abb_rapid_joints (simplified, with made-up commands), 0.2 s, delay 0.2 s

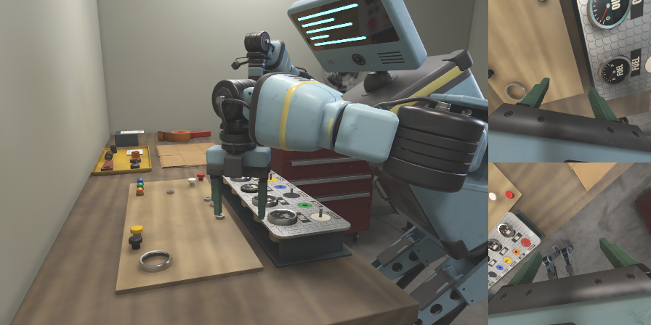R joints 156 58 -86 102 -65 116 -117, 448 -324 1077, 0 0 -100, -22 -98 0, 110. L joints 134 55 -89 99 98 -99 -61, 529 312 914, -1 -1 -100, -96 28 0, 75. Torso joints 298. Base. Camera 544 912 1152, -4 -97 -24, -100 4 0
T_ROB_R: MoveAbsJ [155.7,57.5,-86.0,101.9,-65.3,115.6,-116.6], v10, fine, tool0;
T_ROB_R: g_MoveTo 110.0;
T_ROB_L: MoveAbsJ [134.3,54.8,-88.6,99.1,98.1,-98.6,-61.1], v10, fine, tool0;
T_ROB_L: g_MoveTo 74.8;
Set_torso [297.8];
Set_base [0.0,0.0,0.0];

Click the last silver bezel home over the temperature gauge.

T_ROB_R: MoveAbsJ [155.6,57.6,-86.0,102.0,-65.3,115.6,-116.6], v10, fine, tool0;
T_ROB_L: MoveAbsJ [130.9,42.0,-88.8,68.3,93.1,-96.8,-74.0], v800, fine, tool0;
Set_base [0.0,-0.1,0.0];
